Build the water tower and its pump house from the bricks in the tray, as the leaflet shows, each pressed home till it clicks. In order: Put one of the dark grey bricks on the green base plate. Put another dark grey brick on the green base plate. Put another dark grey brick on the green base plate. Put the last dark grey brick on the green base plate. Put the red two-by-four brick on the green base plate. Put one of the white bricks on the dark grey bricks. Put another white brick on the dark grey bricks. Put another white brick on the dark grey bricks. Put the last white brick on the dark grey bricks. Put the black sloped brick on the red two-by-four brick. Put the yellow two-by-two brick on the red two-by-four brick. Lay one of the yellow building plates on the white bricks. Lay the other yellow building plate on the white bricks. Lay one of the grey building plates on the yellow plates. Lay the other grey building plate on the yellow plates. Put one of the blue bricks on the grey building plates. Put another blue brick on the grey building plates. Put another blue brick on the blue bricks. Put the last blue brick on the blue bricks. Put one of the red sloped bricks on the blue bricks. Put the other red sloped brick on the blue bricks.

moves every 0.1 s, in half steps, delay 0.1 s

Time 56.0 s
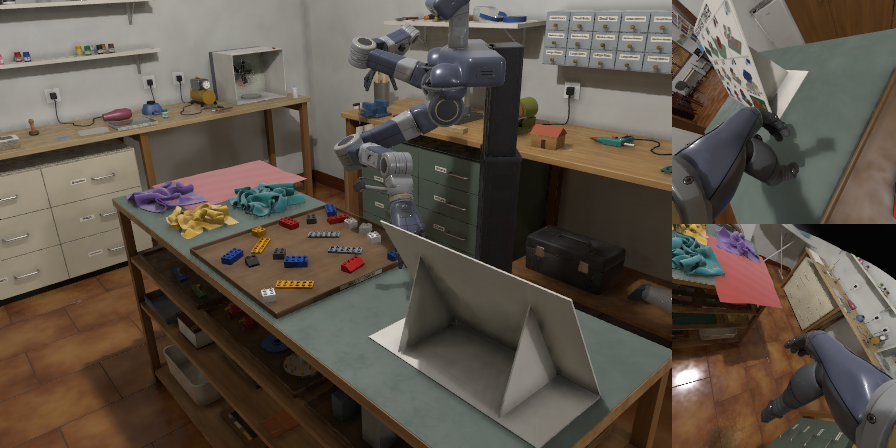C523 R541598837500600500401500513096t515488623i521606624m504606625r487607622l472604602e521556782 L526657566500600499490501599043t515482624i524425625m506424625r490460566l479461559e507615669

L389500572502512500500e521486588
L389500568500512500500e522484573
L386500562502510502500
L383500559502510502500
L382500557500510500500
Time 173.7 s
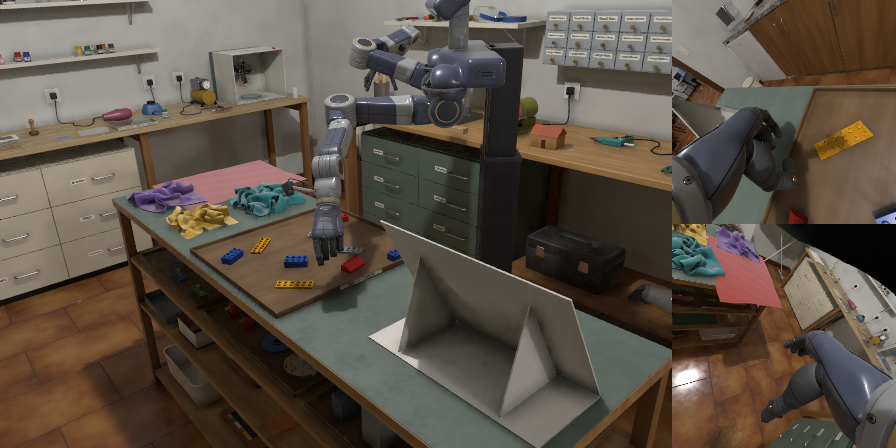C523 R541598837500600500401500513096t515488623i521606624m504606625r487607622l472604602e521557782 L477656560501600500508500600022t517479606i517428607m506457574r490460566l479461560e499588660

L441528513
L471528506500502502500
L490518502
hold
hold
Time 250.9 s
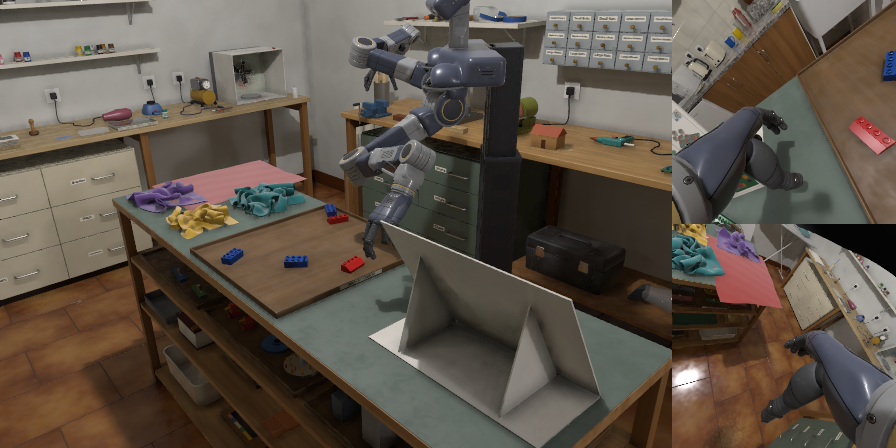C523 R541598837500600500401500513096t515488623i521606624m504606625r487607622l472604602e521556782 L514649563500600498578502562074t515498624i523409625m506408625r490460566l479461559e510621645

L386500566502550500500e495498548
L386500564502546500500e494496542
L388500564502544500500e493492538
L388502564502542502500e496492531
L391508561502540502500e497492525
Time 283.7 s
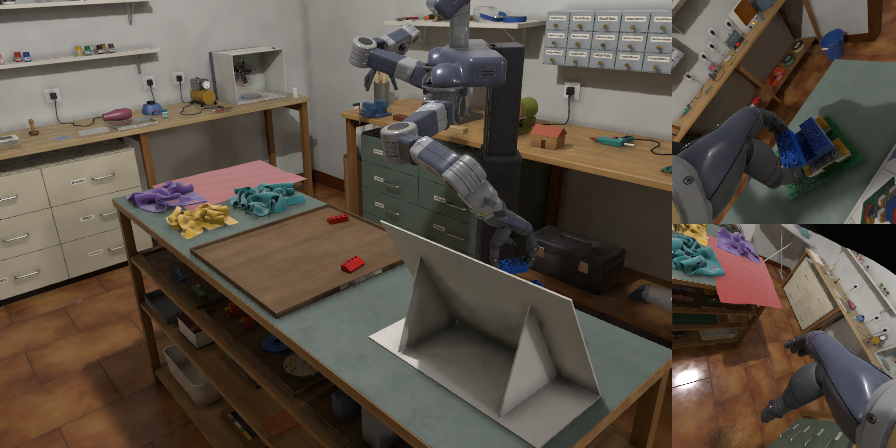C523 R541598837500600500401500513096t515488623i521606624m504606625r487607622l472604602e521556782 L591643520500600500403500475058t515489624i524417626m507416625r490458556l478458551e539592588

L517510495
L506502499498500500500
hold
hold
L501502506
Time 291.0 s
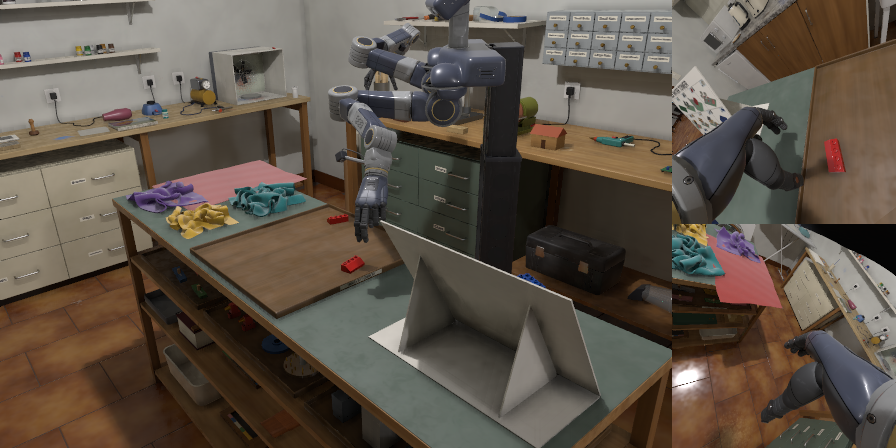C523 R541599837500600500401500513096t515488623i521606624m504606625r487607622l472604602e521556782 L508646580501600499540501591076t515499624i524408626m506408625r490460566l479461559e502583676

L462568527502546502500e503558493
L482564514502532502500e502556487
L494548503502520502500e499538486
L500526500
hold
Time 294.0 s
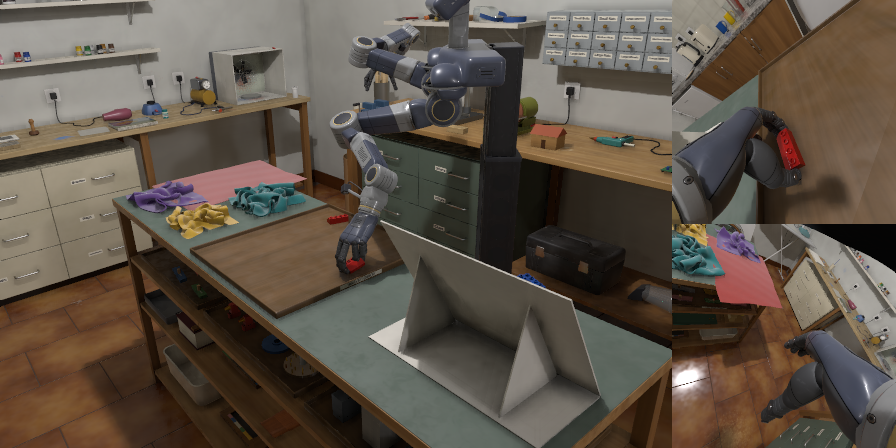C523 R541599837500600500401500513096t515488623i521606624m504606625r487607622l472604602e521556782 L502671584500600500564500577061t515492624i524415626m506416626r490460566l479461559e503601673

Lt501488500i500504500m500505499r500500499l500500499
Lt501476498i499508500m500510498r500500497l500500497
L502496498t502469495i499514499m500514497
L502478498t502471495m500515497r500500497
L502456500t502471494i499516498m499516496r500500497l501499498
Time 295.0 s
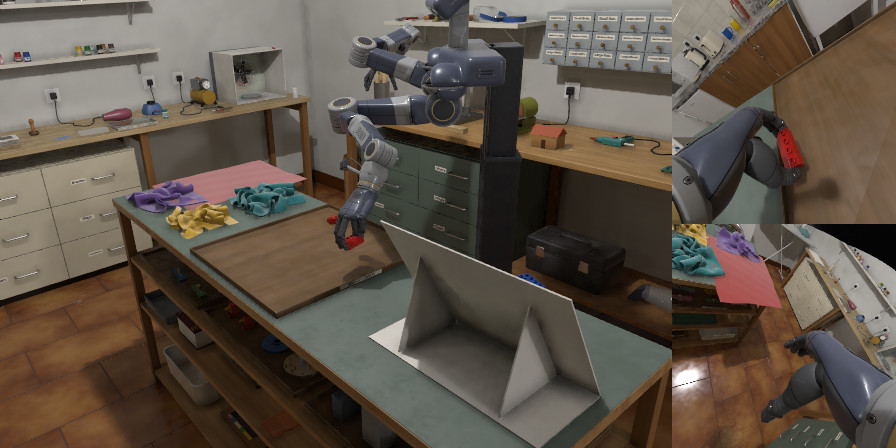C523 R541599837500600500401500513096t515488623i521606624m504606625r487607622l472604602e521556782 L502649584500600500564500577058t515489624i524417625m506417625r491460559l479460554e501585674

Re500498498 L502442500e501466504
L502470500e501480504
Lr499499499l500499499
L502500498
hold
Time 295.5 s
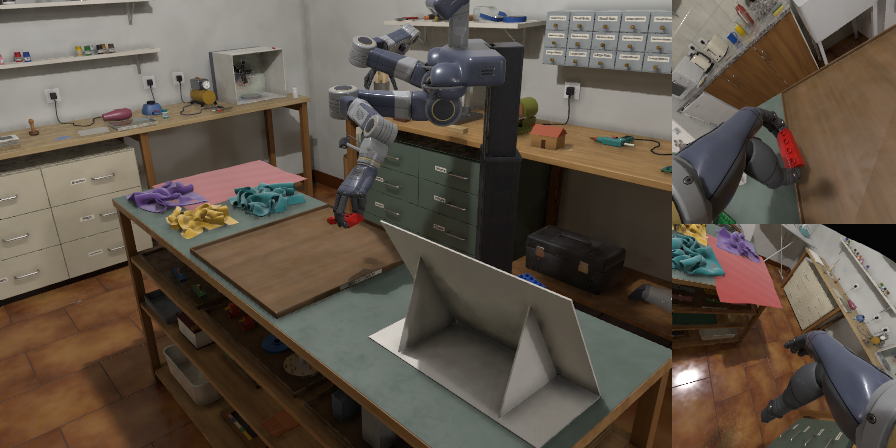C523 R541599837500600500401500513096t515488623i521606624m504606625r487607622l472604602e521556781 L502638584500600500564500577058t515489624i524417625m506417625r490459557l478459552e501580675

Lr500498499 B500500501
B502498509
B504496524
B507493541
B510491555
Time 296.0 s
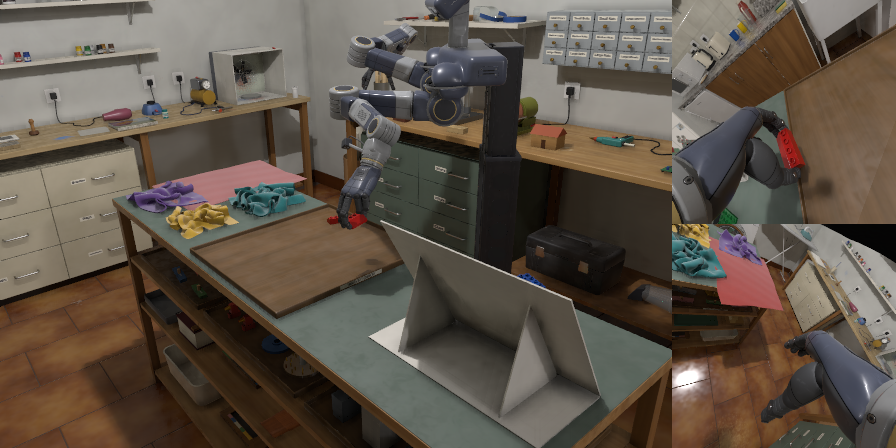C523 R534598836500600500400500508096t515488623i521606624m504606625r487607622l472604602e514556778 L508638581500600500560500580058t515489624i524417625m506417625r490457556l478458551e502581670

B512490563
B512489567
B512489565
B510491558
B508493546
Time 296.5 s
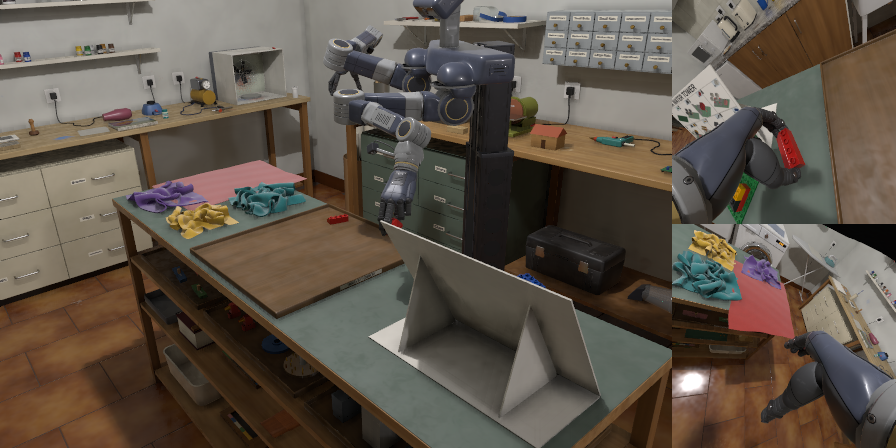C523 R498599822500600500401500484096t515488623i521606624m504606625r487607622l472604602e493556761 L533639568500600500540500592058t515489624i524417625m506417625r490457556l478458551e507581653

B505495531
B503498514
hold
hold
hold
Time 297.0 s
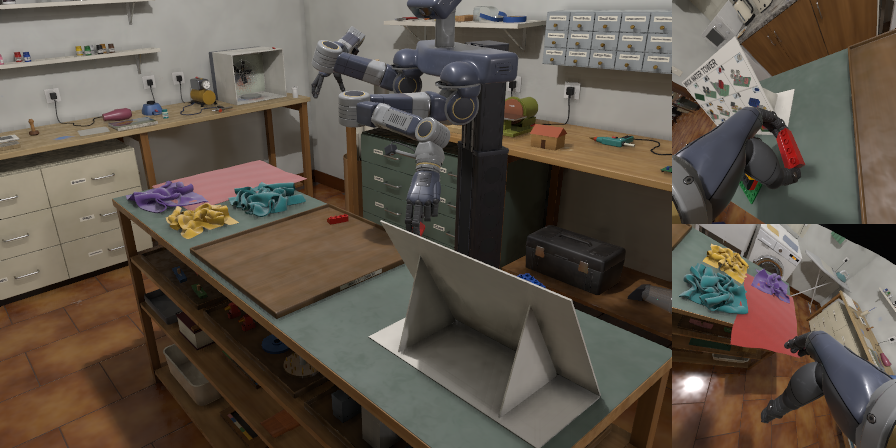C523 R488599816500600500403500477096t515488623i521606624m504606625r487607622l472604602e489556757 L542639565500600500532500595058t515489624i524417625m506417625r490457556l478458551e509580649

hold
hold
L519500482500506500500
L538500462500514500500t501470495m500515497
L560500440500526500500
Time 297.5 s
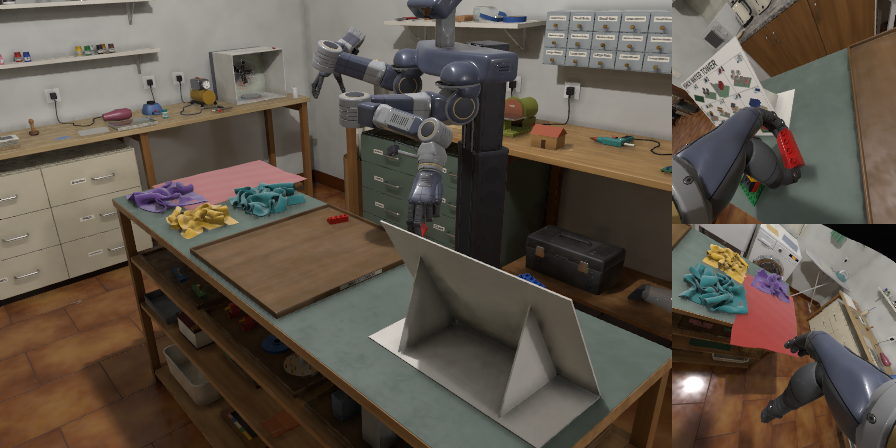C523 R488599816500600500403500477096t515488623i521606624m504606625r487607622l472604602e489556757 L545639562500600500537500593058t515489624i524417625m506417625r490457556l478458551e510581642

L575500423500536502500e550500352
L587500412500544502500e576498339
L591498408500550500500e598504347
L593498407498554500500e616510360
L593500411498554500500e632508380
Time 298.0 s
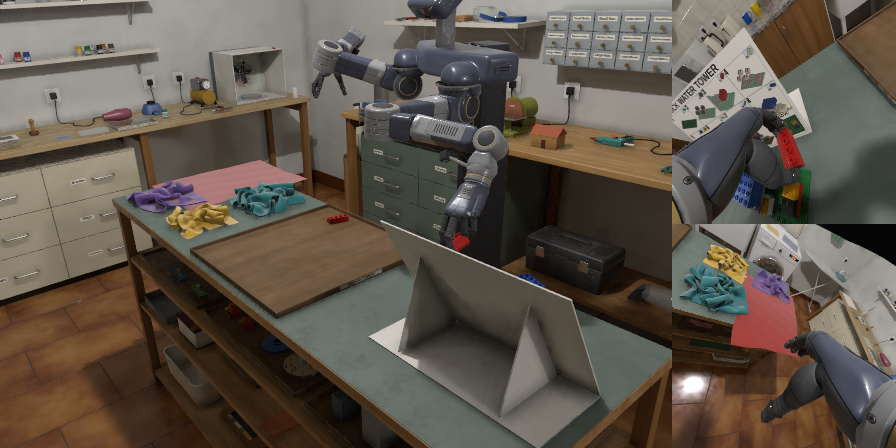C523 R488598816500600500403500477096t515488623i521606624m504606625r487607622l472604602e489555757 L567639538500600501573499569058t514490624i524417625m506417625r490457556l478458551e532582602

L586500419498548500500e631504406
L577498424498542500500
L569498434498536502500
L559502444498530500500
L552504450498524500500
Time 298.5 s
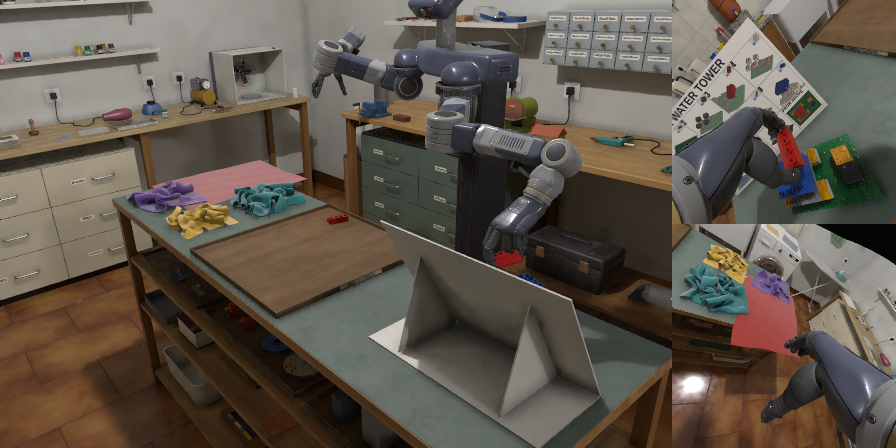C523 R488598815500600500403500477096t515488623i521606624m504606625r487607622l472604602e489556757 L588639518500600501593500536058t514490624i524417625m506417625r490457556l478458551e568584583

L539510460498518500500
L529514472498510500500
L514510485498504500500
hold
hold
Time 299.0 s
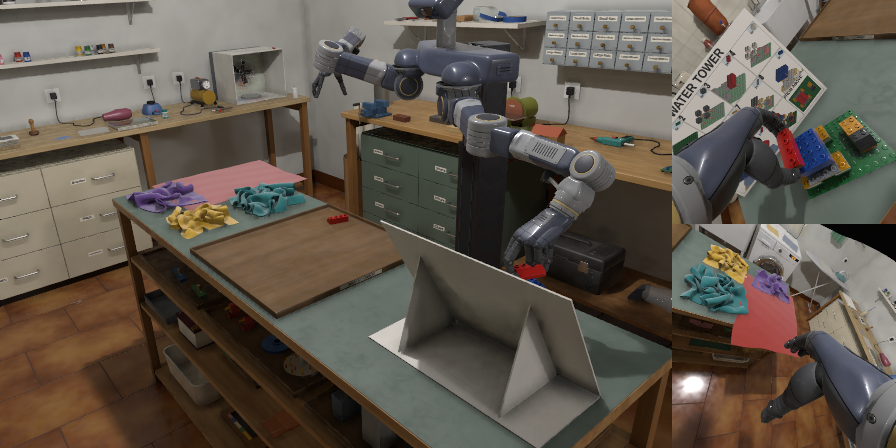C523 R489598816500600500403500477096t515488623i521606624m504606625r487607622l472604602e489556756 L594642512500600500596500527058t514490624i524417625m506417625r490457556l478458551e586586581

hold
hold
hold
hold
L503496504t503470494
hold
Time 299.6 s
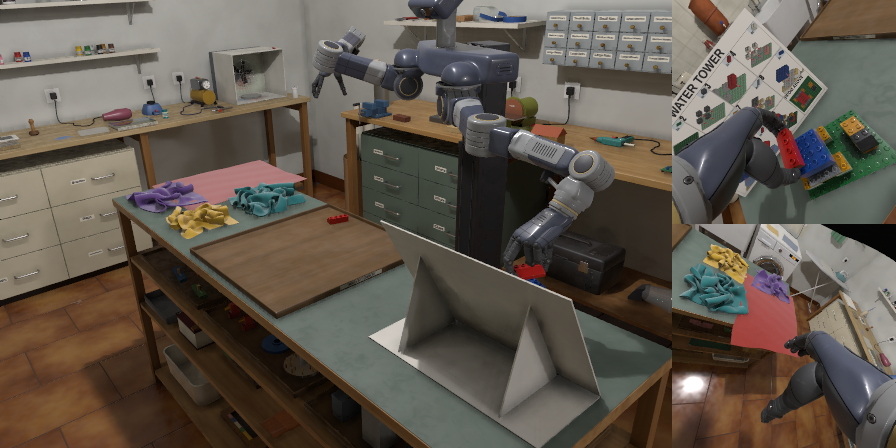C523 R488598815500600500403500477096t515488623i521606624m504606625r487607622l472604602e489556756 L594642512500600500596500527058t514490624i524417625m506417625r490457556l478458551e585586581

hold
hold
L505506503
L507516503
L507524503
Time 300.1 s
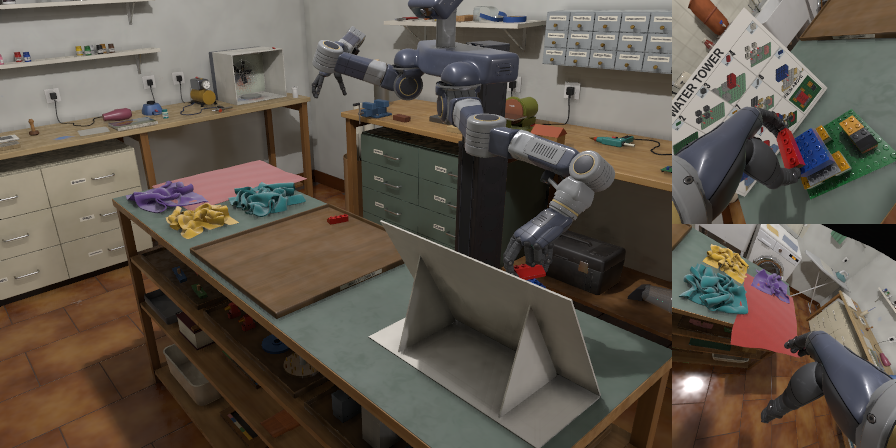C523 R488598816500600500403500477096t515488623i521606624m504606625r487607622l472604602e489556756 L594643512500600500596500527058t515489624i524417625m506417625r490457556l478458551e586587581

L505524503
L503518504
L500510502
L500508502
L503508504
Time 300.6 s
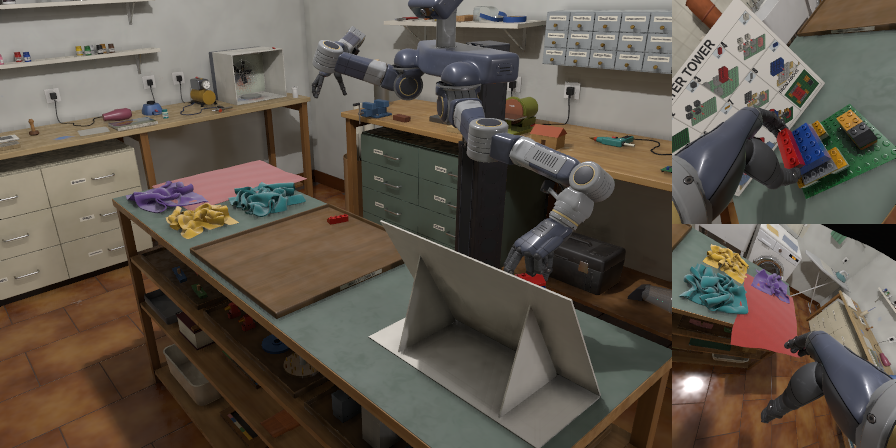C523 R488598816500600500403500477096t515488623i521606624m504606625r487607622l472604602e489556756 L595648512500600500596500527058t515490624i524417625m506417625r490457556l478458551e587589582

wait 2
L500508502
hold
L500508502502500500500t503467494i499516499m499516497
L500510502503500495500t503465492i499517498m499517496
L500514502504500489500
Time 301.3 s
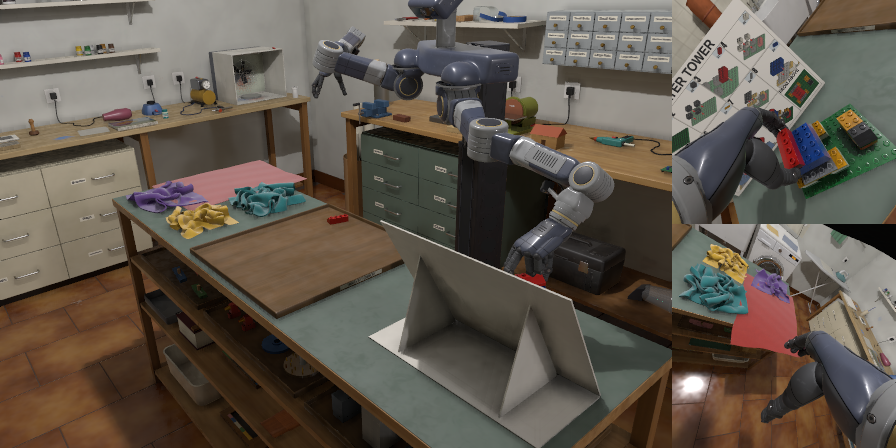C523 R488599816500600500403500477096t515488623i521606624m504606625r487607622l472604602e489556756 L595648512501600500596500527058t515489624i524417625m506417625r490457556l478458551e587590582

L500518502m500518496
L500522502502500498500
L502524502501500504500
L505526503500500508500
L507530503498500511500
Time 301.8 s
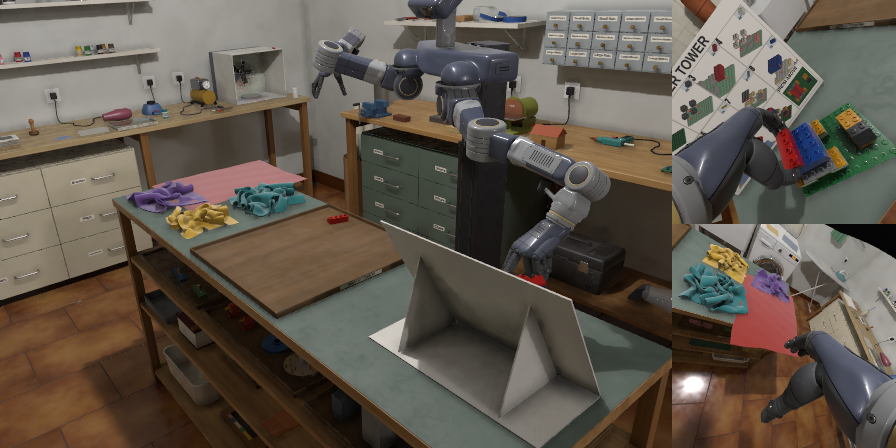C523 R488599816500600500403500477096t515488623i521606624m504606625r487607622l472604602e489556756 L595649512502600500596498527057t515490624i524418625m506418624r490457556l478458551e587590582

L507530503500500510500
L505528503501500506500
hold
hold
L502512502
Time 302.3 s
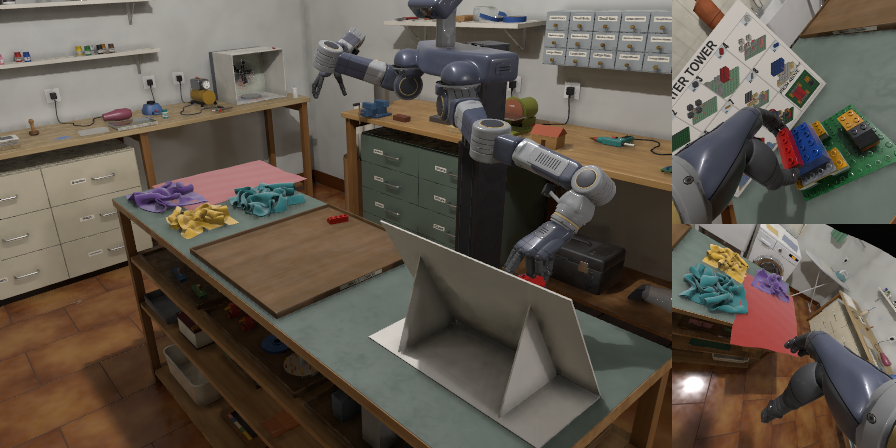C523 R488599816500600500403500477096t515488623i521606624m504606625r487607622l472604602e489556756 L595649512497600498596504528057t515490624i524417625m506417625r490457556l478458551e589591582

L502500502t502474496i499512499m500513498
L502498502t501491500i500504500m500505500
Lt500501500i500499500m500499500
Lt500502500i500498500m500498500
Lt499503500i500497500m500497500
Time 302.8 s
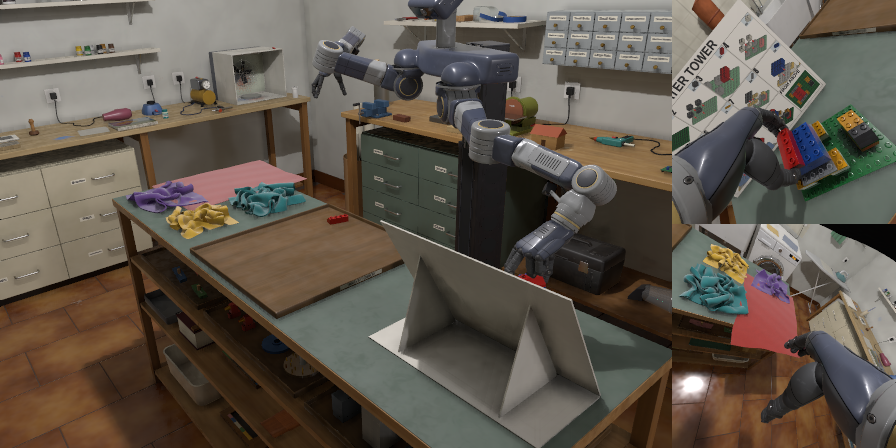C523 R488598815500600500403500477096t515488623i521606624m504606625r487607622l472604602e489556756 L595649512497600499596503527061t515492624i524416625m507416625r490457556l478458551e588590582

Lt500504500i500496500m500496500
Lt500507500i500493500m500493500r500502504l500501501
Lt500504500i500496500m500496500l500502505
Lt500501500i500499500m500499500r500502507l500501504
Lr500500504l500501503
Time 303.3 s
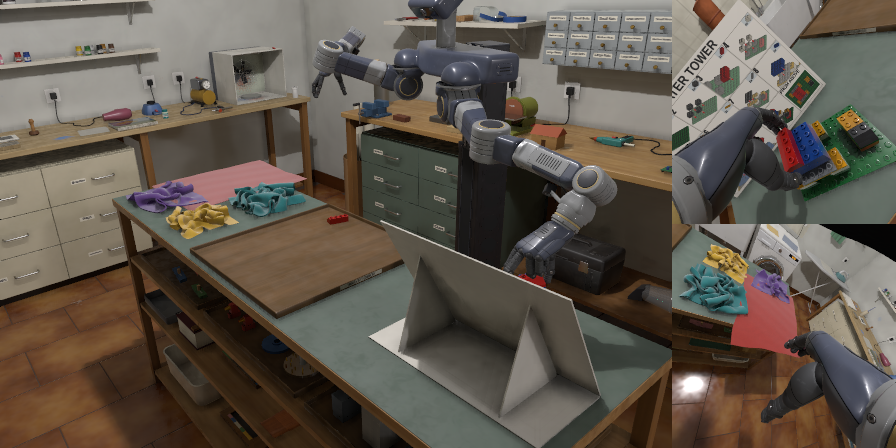C523 R488598815500600500403500477096t515488623i521606624m504606625r487607622l472604602e489556756 L595649512496600499596504527074t515498624i524409625m507409625r490459559l478460554e588591582

L501494504r500500502l501500502e496490499
L493472507r500500502
L488450510l500500502
L492462510r500500502l500500502
Lr500500502e492508501
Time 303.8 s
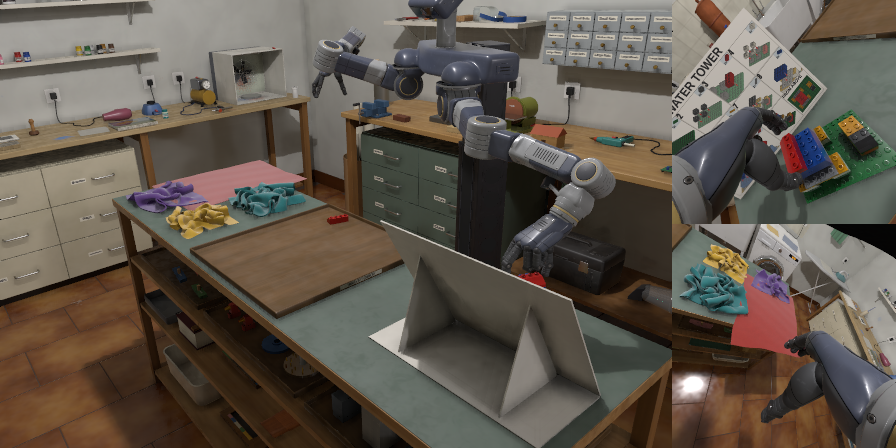C523 R488598816500600500403500477096t515488623i521606624m504606625r487607622l472604602e489556756 L593642513496600499596504527072t515497624i524410625m507410625r490459564l478460557e583586581

L501498504l500500501
L481494516t500501500i500498500m500498500r500501501l500500501
L450482536
L422476553
L405484569
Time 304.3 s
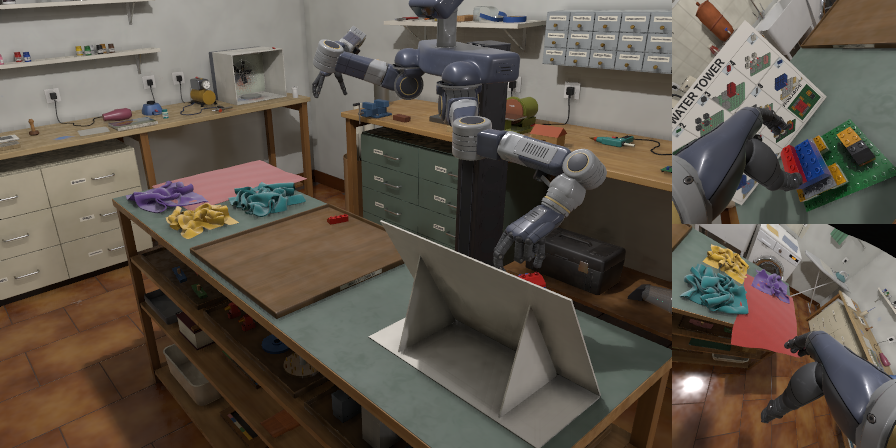C523 R489598815500600500403500477096t515488623i521606624m504606625r487607622l472604602e489556756 L586640518496600499596504528074t515497624i524408625m507408625r490460566l478460559e567587583

L392494577502498498500
L389498582
L389498582
L391500581
L392500583502500500500e402502594
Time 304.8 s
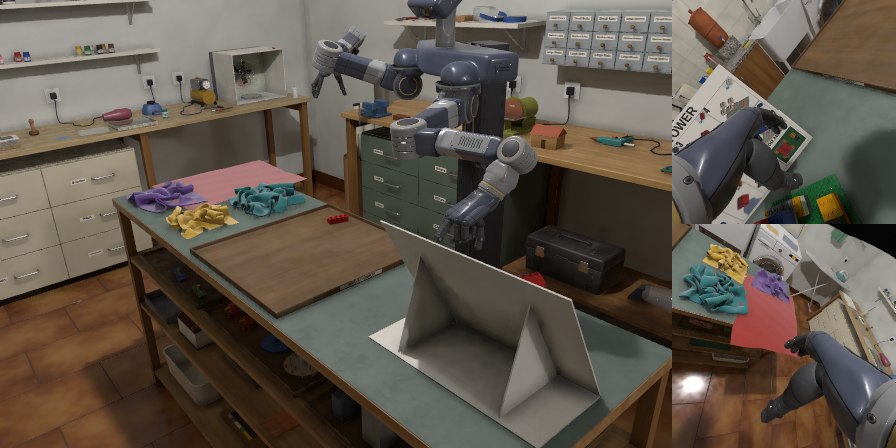C523 R488598816500600500403500477096t515488623i521606624m504606625r487607622l472604602e489555756 L556638538497600499596503529075t515498624i524408625m507408625r490460566l478460559e533591602

L395498589502498500500e410498604
L398498594e421498612
L405498599e433500620
L411498602502498500500e445498628
L421500608e457502638
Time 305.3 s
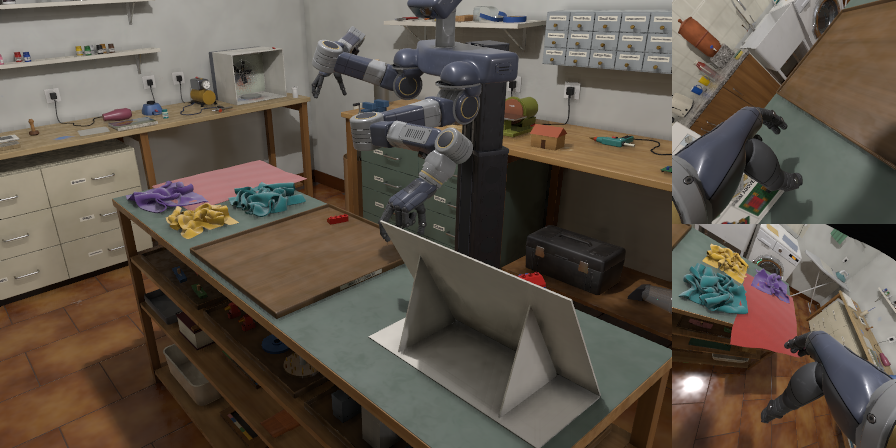C523 R488598816500600500403500477096t515488623i521606624m504606625r487607622l472604602e489556757 L528638563498600499595502530075t515498624i524408625m507408625r490460566l478460559e513591633

L426500614e472502644
L433498618e488502651
L442498623502498500500e505498656
L451500627e524498660
L455500630e545498663
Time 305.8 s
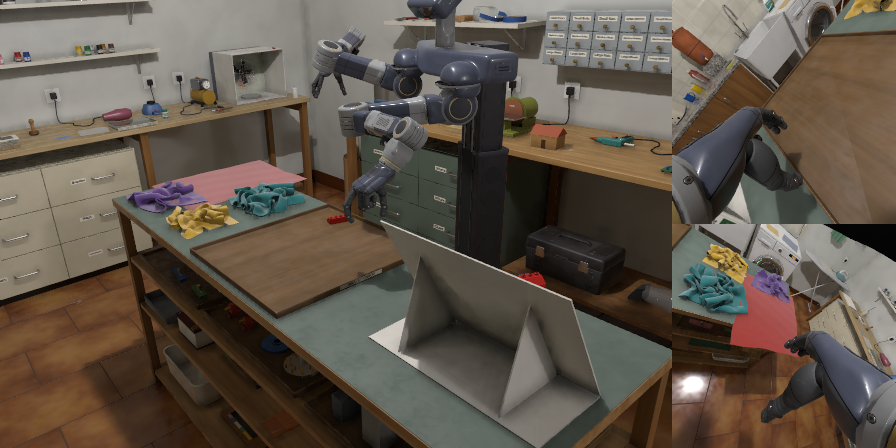C523 R488599816500600500403500477096t515488623i521606624m504606625r487607622l472604602e489556757 L510638596498600500595502532075t515498624i524408625m507408625r490460566l478460559e511591675

L464498631500500498500e569498660
R504498499 L470500632e590496656
L472500633502498500500e613496648
L474500635502498500500e632494628
L474500635e645492609
